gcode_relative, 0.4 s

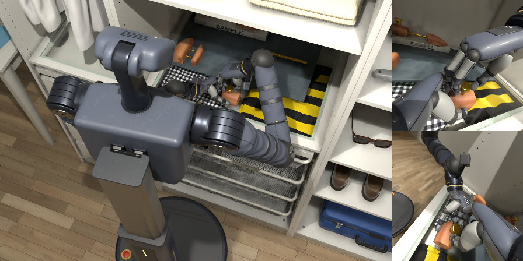R 426 -169 1029, 1 -1 -100, 16 99 -1, 28, tips 15 26 124, 24 69 125, 6 69 125, -10 40 63, -22 39 57. L 427 -169 978, -9 -83 -56, -99 12 -1, 46, tips 16 -16 124, 25 -77 126, 7 -78 126, -10 -43 56, -22 -42 51. Base. Camera -547 -356 2424, 48 16 -86, 26 -97 -4

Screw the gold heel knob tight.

T1 G91 G1 X0.0 Y0.6 Z0.2 A0.1 B0.3 C38.2 S24.3
T1 M100 (thumb) 0.0 -1.2 0.1
T1 M100 (index) 0.1 -3.3 0.1
T1 M100 (middle) 0.0 -4.1 0.0
T1 M100 (ring) 0.1 0.4 1.5
T1 M100 (little) -0.2 -0.2 1.6
T2 G91 G1 X0.0 Y0.0 Z0.0 A0.0 B0.0 C0.0 S31.2
